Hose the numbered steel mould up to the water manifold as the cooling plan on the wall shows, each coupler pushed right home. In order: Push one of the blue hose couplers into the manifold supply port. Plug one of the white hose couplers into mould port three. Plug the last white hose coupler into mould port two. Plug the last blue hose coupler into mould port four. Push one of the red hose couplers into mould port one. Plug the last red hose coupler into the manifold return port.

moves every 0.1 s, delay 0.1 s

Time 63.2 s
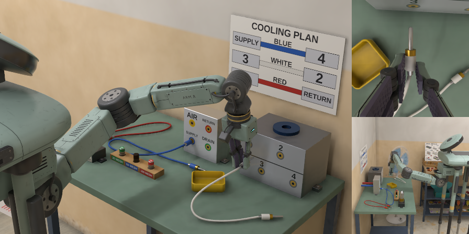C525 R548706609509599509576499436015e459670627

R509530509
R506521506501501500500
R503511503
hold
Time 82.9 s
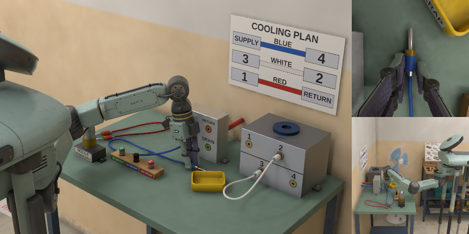C525 R511724649516598489440501420015e415689644

hold
hold
hold
R498488502
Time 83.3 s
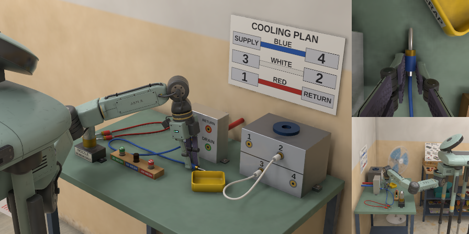C525 R511724649516598488440501420015e415689644

R495472505501498500500
R493456507506495498500e493473498
R491445508511491496500e485464496
R490440508515489494500e482463494
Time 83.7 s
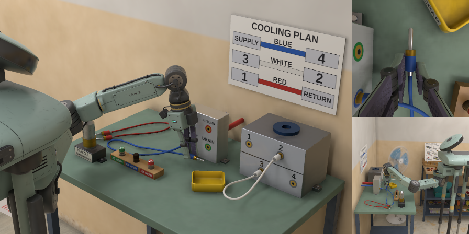C525 R509710651519598495444507417015e412678643

R489440509518489492500e481466493
R489438509518488491500e480466491
R489438508516488490500e482466489
R491439508513488490500e485469488
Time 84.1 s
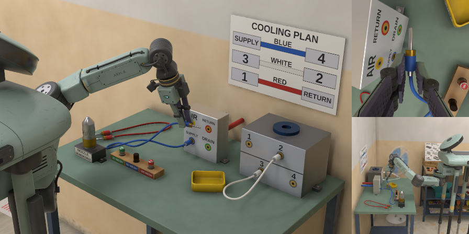C525 R504683655529592524462535414015e403663639

R493438506511488489500e490471488
R499439498506489489500e498472488
R507442487502489489500e508473488
R518455473499490489500e517475488
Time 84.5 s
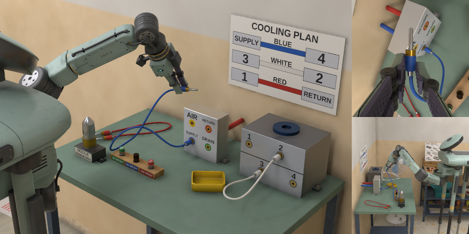C525 R502656655538583541485550415015e403650634

R528468461496491489500e525480490
R534482453493491490500e538494497
R536493450491491491500
R538499450490491491500
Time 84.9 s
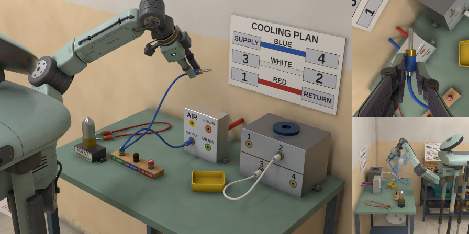C525 R515643638544580541505544410015e418645631

R537499450490491491500
R537500449489491491500e543501491
R537501450489492492500e544502489
R538501449489492492500e541497484
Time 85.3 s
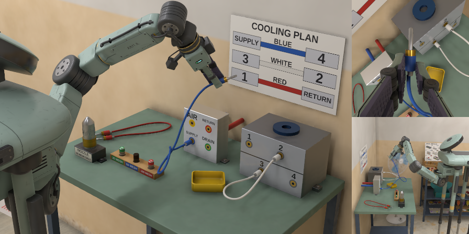C525 R531643615549580535523527407015e436644627

R536500450489491493500e542501482
R535504449489491493500e546507481
R535512450488491494500e542508480
R531523454488491496500e534509483
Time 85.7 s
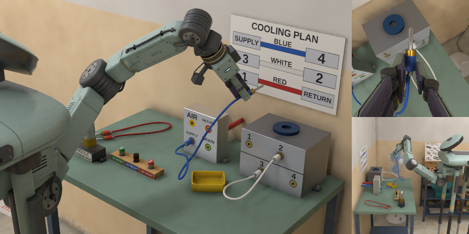C525 R547645593553580529538509408015e455645618

R524533460488491498500e527513488
R514546474489491501500e518520499
R506557487490491504500e512526507
R505562499490490507500e510529509
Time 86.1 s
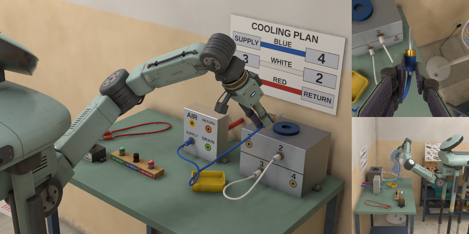C525 R556662578550584523551493414015e464653616

R509562508490490510500e510524505
R514559514491490513500e513521499
R517555518493490514500e519521493
R520553521495490514500e523523488
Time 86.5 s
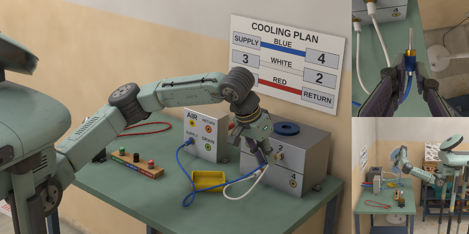C525 R561689582532593517565492424015e471664616

R521549522496491513500e522522485
R519543521497493509500e518520487
R516535518499495504500e512517492
R511525513e507511497
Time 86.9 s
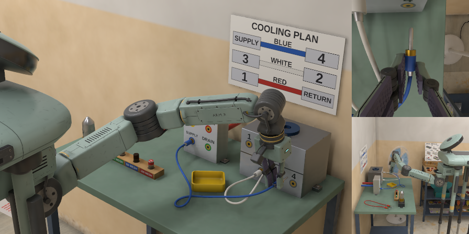C525 R570710591513598514574499433015e479673610

R508517509501499500500
R504509506
R501503502
hold
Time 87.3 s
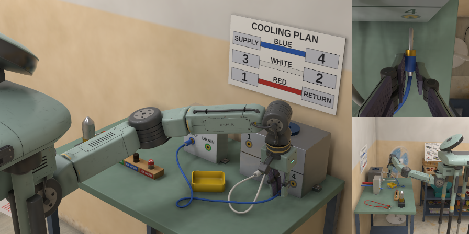C525 R573716595512598515576500434015e480675610

hold
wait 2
R500499500
hold
hold
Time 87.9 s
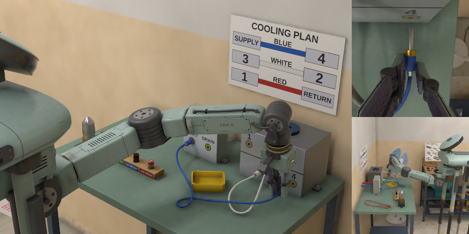C525 R573716595513598515575500434015e480675610

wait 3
R501500501
R502500503
R503500504
R503500504
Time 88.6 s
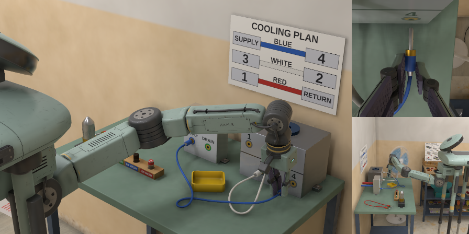C525 R573716596512598515575500434015e480675609

R503500503
R504500503
R504500504
R503500504
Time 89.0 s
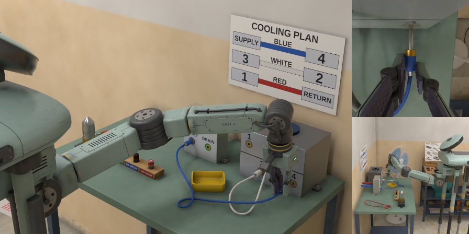C525 R575716597512598515575500434015e481675608

R503499504
R504499504
R503500503
hold
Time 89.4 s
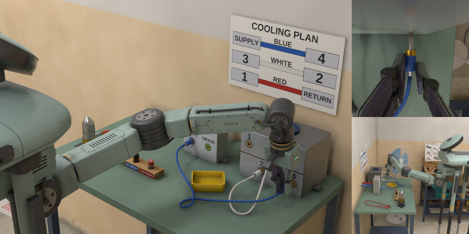C525 R576716599512598515576500434015e482675607

hold
R503500504
R506500507500500499500
R507500508
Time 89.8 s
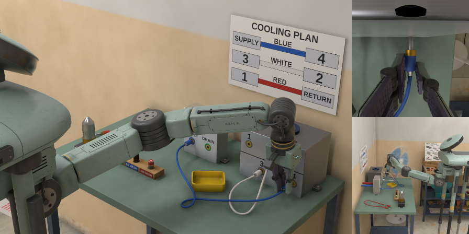C525 R577716600512598514575500434015e483675606

R508500509501500499500
R509500511
R510500513502501498500
R510500513
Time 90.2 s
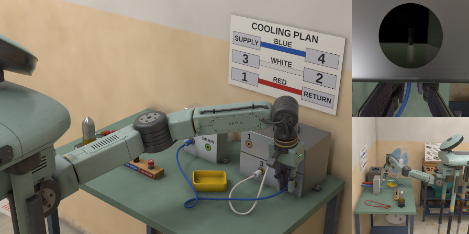C525 R579716603512598514575501434015e485675604

R509500512502500497500
R509500512
R509500512503500496500
R509500512
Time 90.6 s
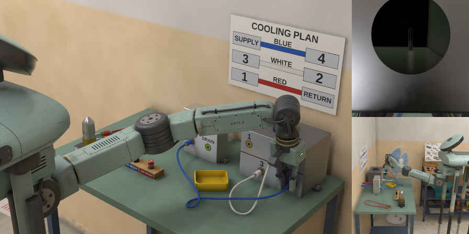C525 R580716603511598514575500434015e485675602

hold
R505500508502500497500
R502500504502500498500
R500500501
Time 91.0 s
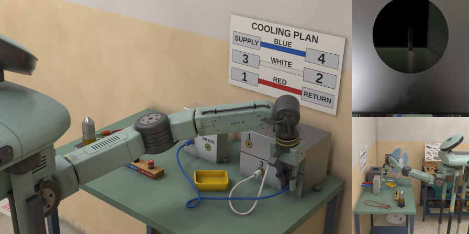C525 R580716603512598514575500434015e485676603

R498500499501500499500
hold
hold
R500499500500500500500
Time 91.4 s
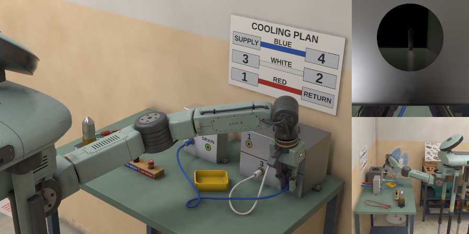C525 R580716603513598515575500434015e484676605

hold
hold
hold
R500500500
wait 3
R500500500500500500515
hold
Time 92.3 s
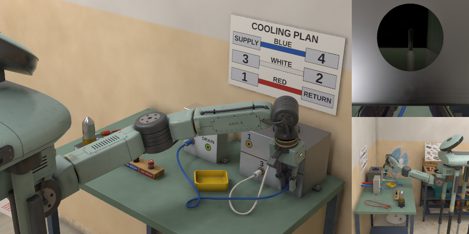C525 R580716603513598515575500434016e484676604

hold
hold
hold
R497493497
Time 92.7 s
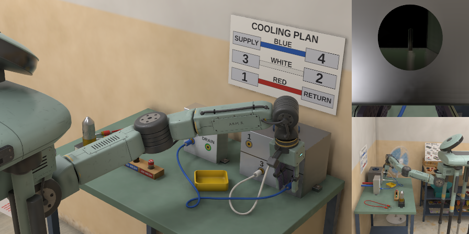C525 R580716603513598515575500434030e484676604

R493482492499498500500
R488467488498494496500
R484456484497489491500
R480451484495485487500e473482525
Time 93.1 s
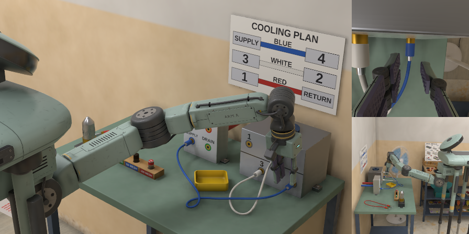C525 R575703598518597514581493441030e480671609

R476449485493484484500e469482528
R468455496493483482500e461488535
R460469513494482484500e452497540
R456484527494481487500e449504539
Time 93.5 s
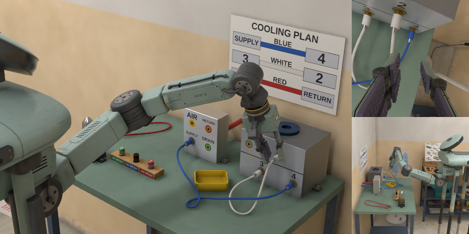C525 R562684597539591513588467465030e463666623

R453494536494479491500e450507534
R454499539494478495500e455507526
R455500540494477497500e456506521
R454501541493477498500e456506518
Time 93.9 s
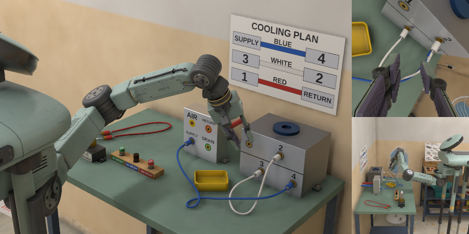C525 R541683613544588520590456497030e441669636

R454501542493477499500e458507515
R455501541494476498500e452495510
R454501541494475498500e449489506
R454500541495475498500e453496504
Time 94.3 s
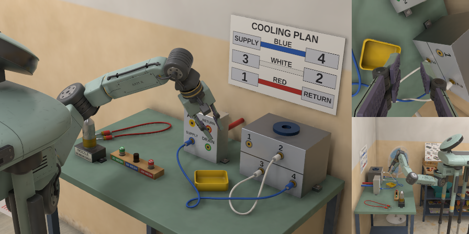C525 R521683631539588526582454533030e420668641

R454500541495475497500e458503503
R455501540495475497500e460504501
R455500540495475497500e455492495
R455500540496476496500e456491492
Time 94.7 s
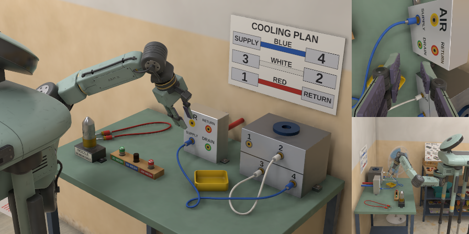C525 R501683648532589533561454564030e401668641

R454500541497475496500e460497492
R456500540496476497500e468501493
R455500541495476498500e472501493
R455500541493476500500e478495492
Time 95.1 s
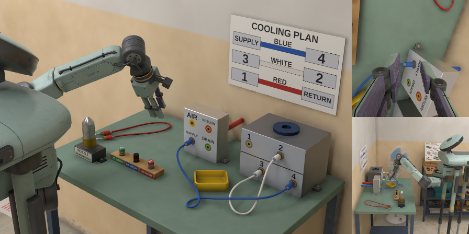C525 R481683666524589538530456585030e385668637

R456500541491477503500e486483490
R457501542488477506500e496481492
R458505542485477508500e509488499
R462514542483478509500e520495505
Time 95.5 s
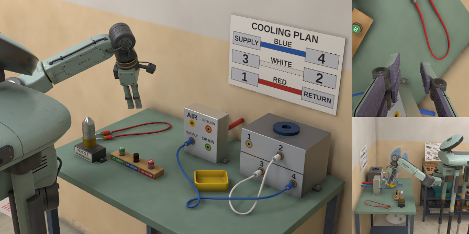C525 R461684684506597526500474597030e383662635

R467525540483479511500e527493505
R473534536485480511500e532498507
R477539534486481511500e538510510
R482538529490486508500
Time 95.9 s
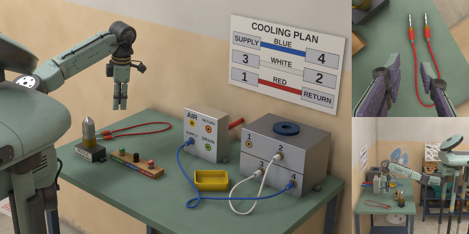C525 R448697701486599499472497596030e397662638

R485534523495490506500
R488527517498494504500
R492520513
R496511508
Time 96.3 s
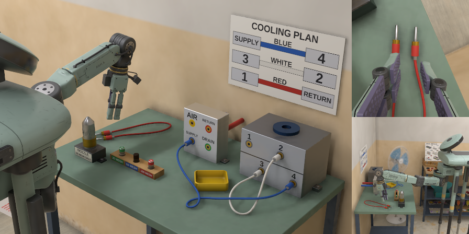C525 R442709709482598491462501592030e404669641

R498505503
hold
R501500500
R501500500
R499506499e495498499
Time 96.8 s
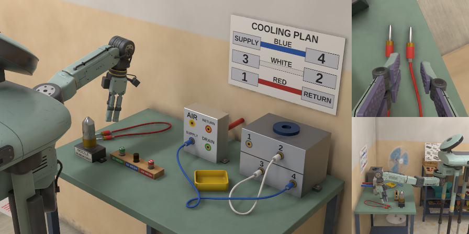C525 R442710710481598492462500593030e404670641

R497515498501501499500e487497499
R496520498e485501499
R496521499
R498519499
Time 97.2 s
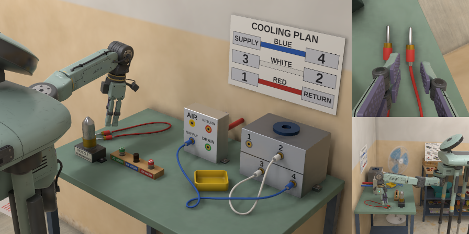C525 R441717709482598493463500593030e399670641

R499516499
R499511500
R500508500
R500505500
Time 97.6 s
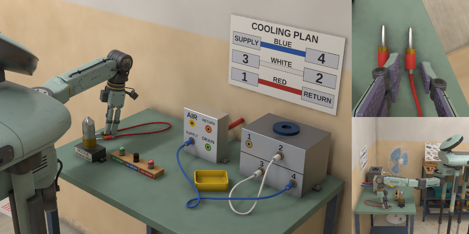C525 R440723709482598493463500593030e397673641

R500502500
R500501500500501500470
hold
R500501500500500500500
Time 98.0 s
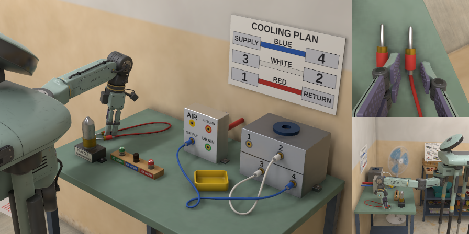C525 R440724709482598493464500593028e397673641

hold
R500501501
hold
hold
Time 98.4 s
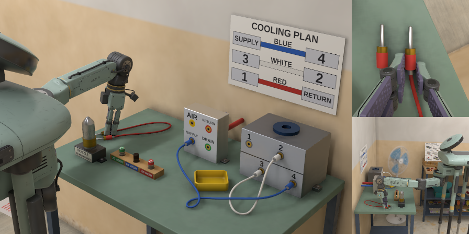C525 R440724709482598493464500593015e397674641

hold
hold
hold
R500487499
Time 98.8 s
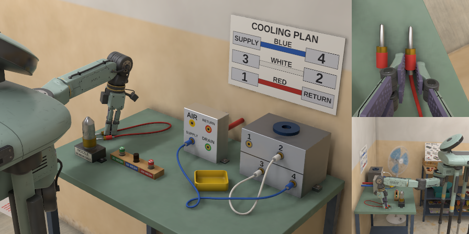C525 R440724709482598493464500593015e397674641

R502472497501502499500
R505457489505507495500e483476491
R508449482510511492500e467471485
R510446478514513489500e458474480
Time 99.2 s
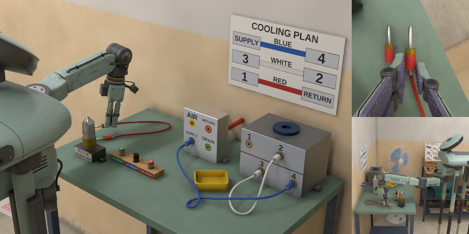C525 R442710706486599500470496595014e390665638

R512445475517515488500e455477477
R513445473518516488500e458481476
R514445472519516489500e463485476
R514445472518516491500e471489479
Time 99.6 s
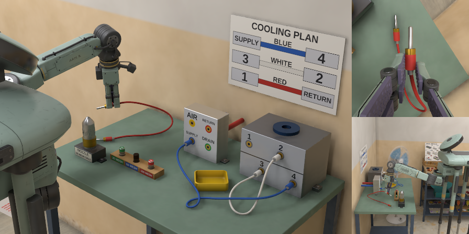C525 R447686695506596527490473596014e372656627

R514446473517516493500e481500489
R515446473516516495500e489500494
R515447473515516498500e496492493
R518448471512516501500e504483492
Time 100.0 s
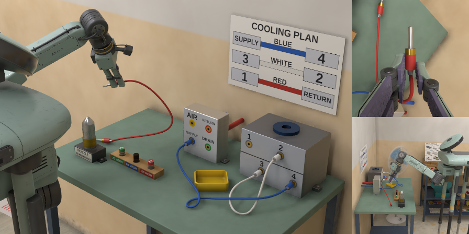C525 R453662683523585547509450586014e366653622

R521451468509516503500e511479494
R525456464508516504500e519486503
R528463460507516504500e523490507
R532473458506516504500e523487504
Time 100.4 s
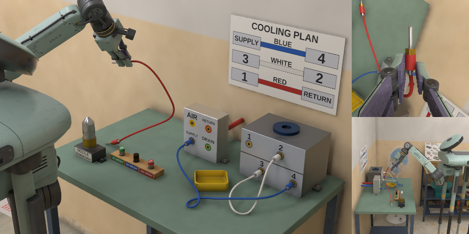C525 R463642667532579553531439573014e374646623

R535480455506517505500e523484500
R536488453505517505500e523485500
R537494452504517505500e524487501
R539498451504517505500e533495508
